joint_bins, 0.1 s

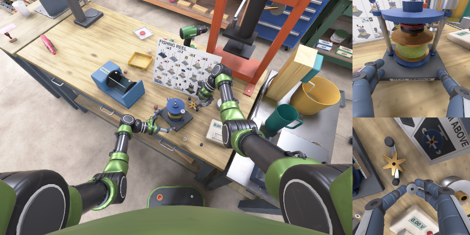R joints 1 31 54 34 -104 63, 615 -175 964, 1 -2 -100, 48 -88 3, 15, tips 0 -17 145, 12 15 146, -12 16 146. L joints 3 5 66 66 -89 -6, 532 41 934, 57 -69 -45, -79 -61 -7, 109, tips 0 63 146, 12 -63 147, -12 -64 147. Torso joints 816. Base. Camera 95 -2 1802, 46 -1 -89, -2 -100 0

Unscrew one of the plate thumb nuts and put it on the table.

129 127 122 127 133 123 0 128 128 128 128 128 128 128 128 128 128 128 128 128 128 128 223 128 128 128 128 128 128 128 128 128 128 128 128 128
